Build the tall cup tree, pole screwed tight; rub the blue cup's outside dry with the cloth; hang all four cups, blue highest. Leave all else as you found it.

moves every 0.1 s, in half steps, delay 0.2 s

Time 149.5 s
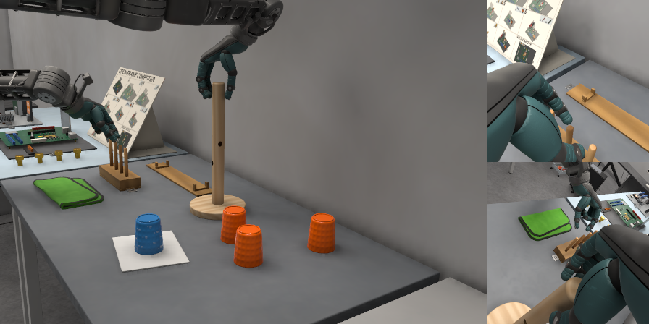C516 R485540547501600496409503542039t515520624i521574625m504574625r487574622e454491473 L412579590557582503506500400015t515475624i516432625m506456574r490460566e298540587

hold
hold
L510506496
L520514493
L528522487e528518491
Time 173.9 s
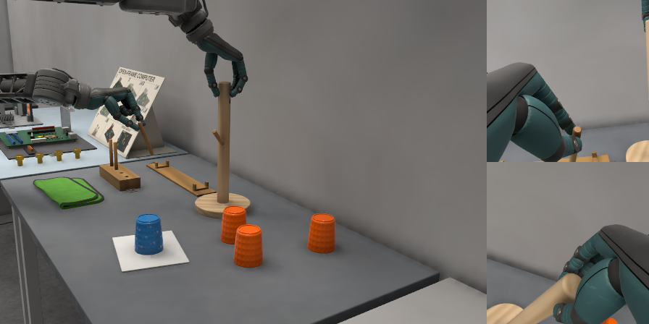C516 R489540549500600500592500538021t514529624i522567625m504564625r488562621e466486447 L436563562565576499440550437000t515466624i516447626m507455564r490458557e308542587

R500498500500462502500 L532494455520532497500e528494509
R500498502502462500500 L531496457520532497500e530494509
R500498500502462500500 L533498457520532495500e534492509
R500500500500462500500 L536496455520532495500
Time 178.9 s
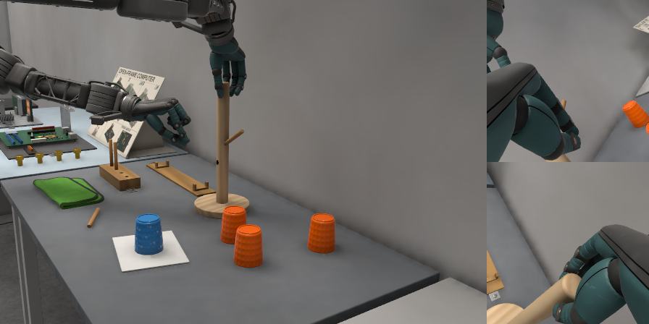C516 R489540549500600500538500592021t515529624i522567625m504563624r488562621e468488436 L467567537567574488430567523000t515463624i517452625m506456569r490459561e338536590

hold
hold
hold
hold
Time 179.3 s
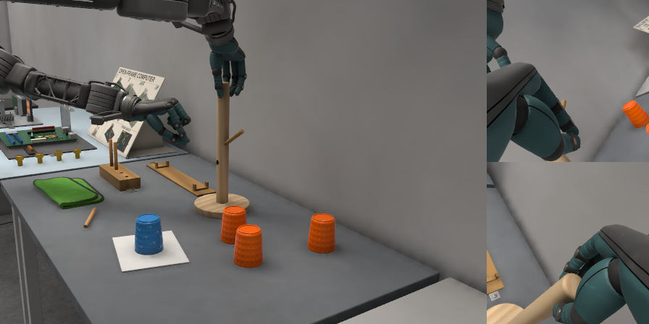C516 R489540549500600500539500592021t515529624i522567625m504563624r488562621e468488436 L467567537567574488430567523000t515463624i518452625m506456569r490459561e338536590

Lt500502500i499490502
Lt500515502i498472504m500500502
Lt499535502i498452501m500500504r500501502
Rt502517495i499486496m501496498 Lt500543500i499452498m500500505r500501504
Lt501533498i500468496r500501505
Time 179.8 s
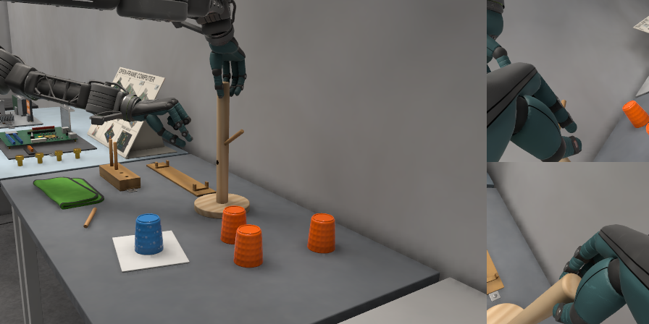C516 R489540549500600500539500592021t515529624i522567625m504563624r488562621e468488436 L467567537567574488430567523021t514478626i516428629m506456571r490459562e338536590

Lt501518496i500482495r500500503
Lt500508497
Lt500504499
hold
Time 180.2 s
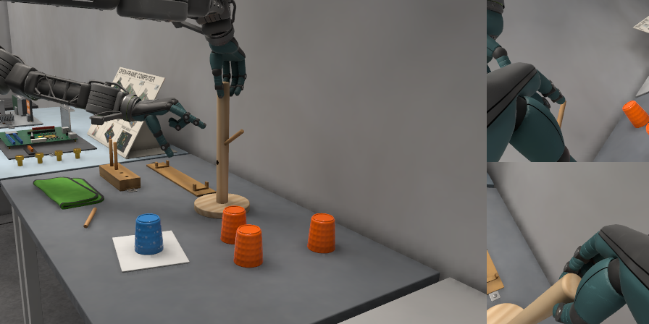C516 R489540549500600500539500592021t515529624i522567625m505563624r488562621e468488436 L467567537567574488430567523071t515511623i516395624m506456574r490460566e338536590

hold
Lt500499501i499501501
hold
Rt503518494 L492502498500498504500t500489502i500517501
L476506495500496510500t500488502i500518499
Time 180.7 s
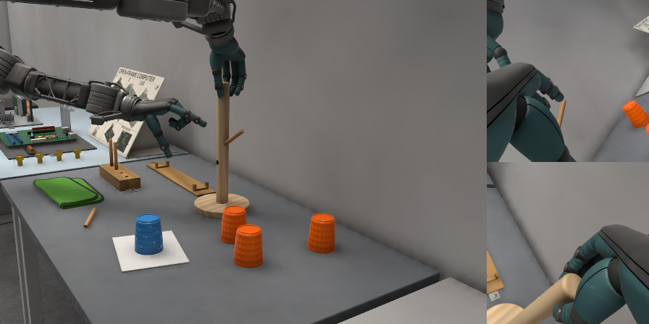C516 R489540549500600500539500592021t515529624i522567625m505563624r488562621e468488436 L467567537567574488430567523073t515513623i515394623m506456574r490460566e338536590

L454512494499492518500t500487500i500515495
L434518492499488526500t500490496i501513483
L422522489501486532500t500490490i501511485
L416524487501484534500t500488483i501510490
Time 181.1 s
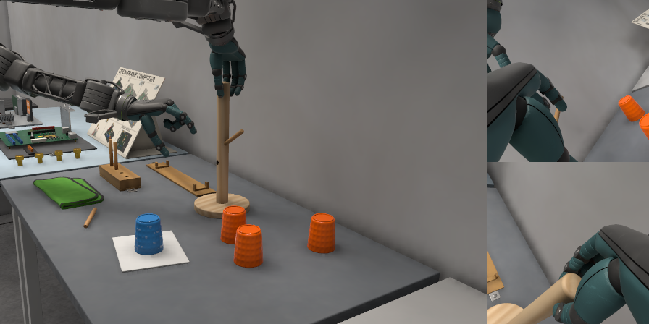C516 R489540549500600500539500592021t515529624i522567625m505563624r488562621e468488436 L460569536560579490423561520048t515499624i515414621m506456574r490460566e336531594

L416524489501484534500t501490486i501509498e485476520
L416524487501484534500t501489491i501505499
L420524489501486534500t500492498i500501499
L418524487499486534500t500497499i501504499m500500499r500500499
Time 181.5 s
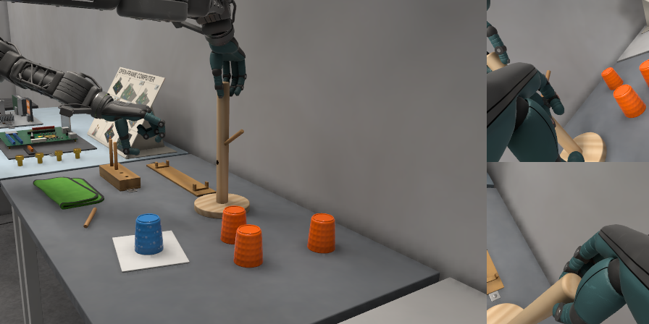C516 R489540549500600500538500592021t515529624i522567625m505563624r488562621e468488436 L442574533541591496410541510027t516484608i517429608m506456574r490460566e332527598

L418526489499484534500t500501500i500502501m500500501r499500500
L420526491499484534500t501498500r500501500e494498504
L424536493501486534500m500500501r500500501
L430552502501488530500t500498500
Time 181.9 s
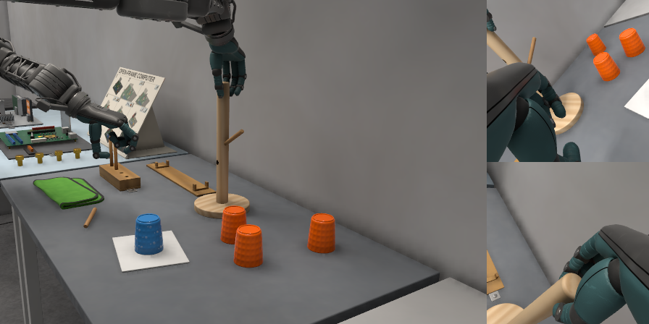C516 R489540549500600500538500592021t515529624i522567625m505563624r488562621e468488436 L425579531519598499402519500021t516480607i517431608m506456574r490460566e329527599

L446562508501490522500t500498499i501503499m500500498r500500499
L471562515500494512500t500498500i500500499m500500499r500500499
L491546516t500498500
L500524508m500500501r500500501
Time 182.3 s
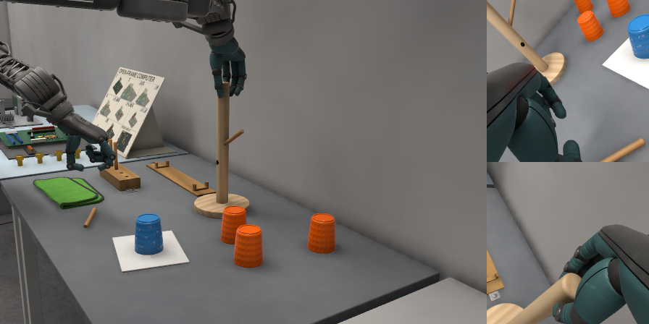C516 R489540549500600500538500592021t515529624i522567625m505563624r488562621e468488436 L411590532501600500400501492017t517476606i517433608m506456574r490460566e326529598

hold
L502500500
hold
L500504498
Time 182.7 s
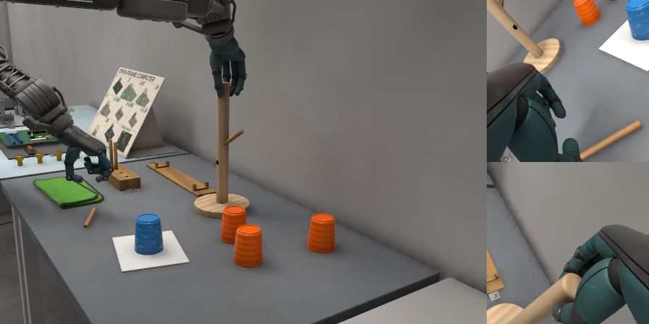C516 R489540549500600500538500592021t515529624i522567625m505563624r488562621e468488436 L411594533500600500400500491016t517475607i517431607m506456574r490460566e325529598

L500514494
L500528488
L503540482e513516484
L503546480
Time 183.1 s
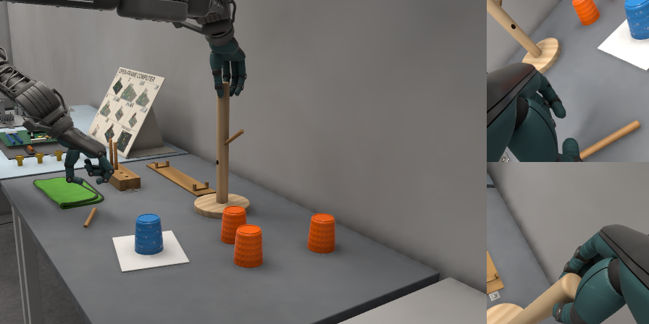C516 R489540549500600500538500592021t515529624i522567625m505563624r488562621e468488436 L411597532500600500400500491016t517475607i517431607m506456574r490460566e325531597

L503548480
L501548482
L501546480500502500500
L500542486
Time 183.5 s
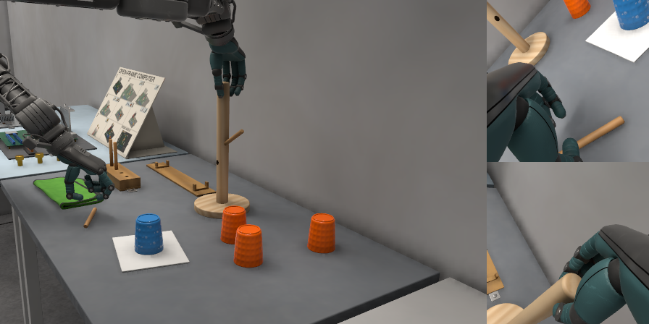C516 R489540549500600500539500592021t515529624i522567625m505563624r488562621e468488436 L411607528500600500400500492016t517475607i517431607m506456574r490460566e328535593

L500534490
L500526496
L500518500
L500510500
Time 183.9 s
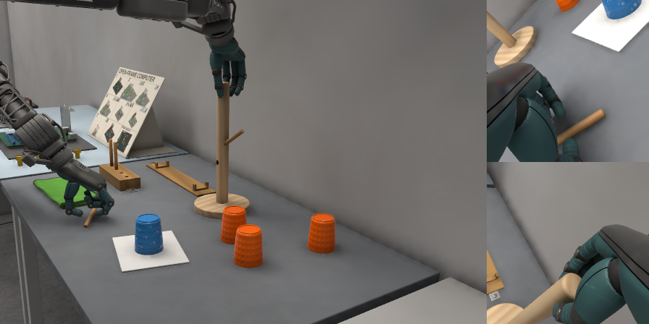C516 R489540549500600500538500592021t515529624i522567625m505563624r488562621e468488436 L412614526500600500400500492016t517475607i517431607m506456574r490460566e328539589

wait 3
L500500502
L500502502
hold
L500504500
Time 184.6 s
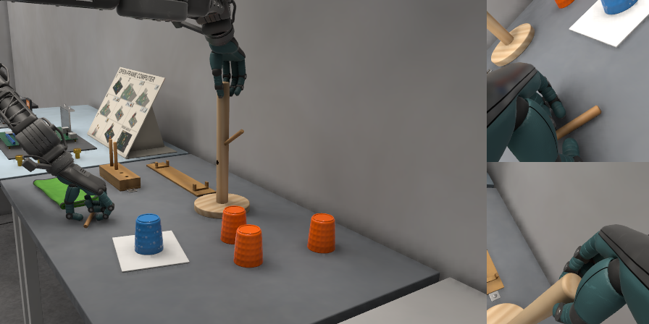C516 R489540549500600500538500592021t515529624i522567625m505563624r488562621e468488436 L412615526500600500400500492016t517475607i517431607m506456574r490460566e328539589

hold
L500504500
L498504500
Li500500501
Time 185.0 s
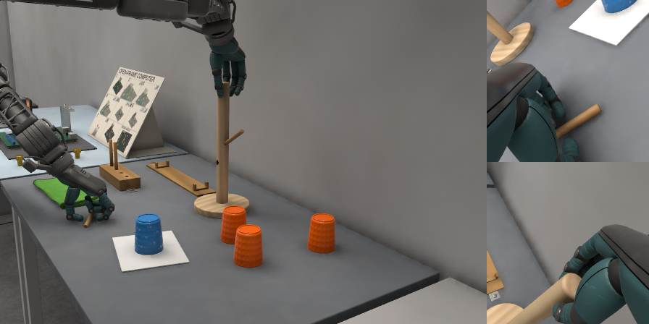C516 R489540549500600500539500592021t515529624i522567625m505563624r488562621e468488436 L412616526500600500400500492016t517475606i517431607m506456574r490460566e328540589

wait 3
Lt501501500
Rt502517495i498485495
hold
hold
Lt500495500i500504500
L498502500
Li501505500
Li500504500
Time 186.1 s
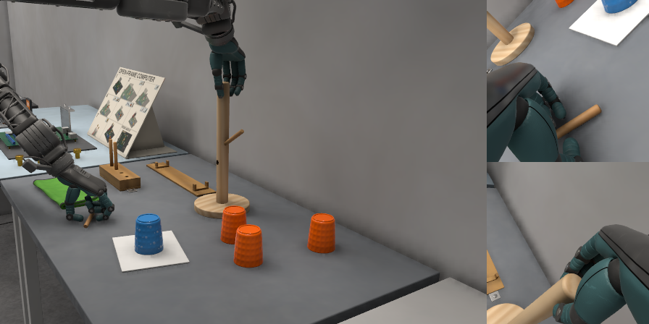C516 R489540549500600500538500592021t515529624i520567625m505563624r488562621e468488437 L412616526500600500400500492012t517472606i517434607m506456574r490460566e328540589

L500504500t500498500i500504500
Lt500498500i500504500
Lt500497501i500504501
L498502500t500497501i500504501
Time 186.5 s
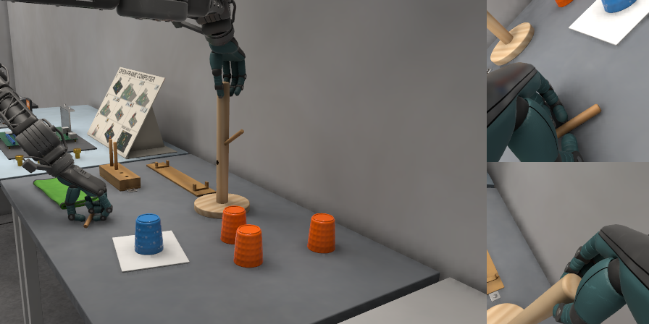C516 R489540549500600500538500592021t515529624i520567625m505563624r488562621e468488437 L412616526500600500400500492007t517469606i518439607m507456574r490460566e328540589

Lt500496500i500504501
Li500505500
Lt500497500i500505500
Lt500501500i500501500
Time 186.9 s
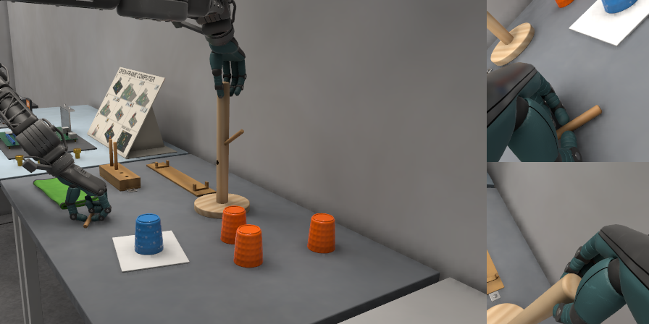C516 R489540549500600500538500592021t515529624i520567625m505563624r488562621e468488437 L412616526500600500400500492001t517466607i518443608m507456574r490460566e328540589

Lt500499498i500502498m500500498r500500498
Lt501497498m500500497r500500497
Lt501496498i501503499m500500497r500500497
Lm500500497r500500497
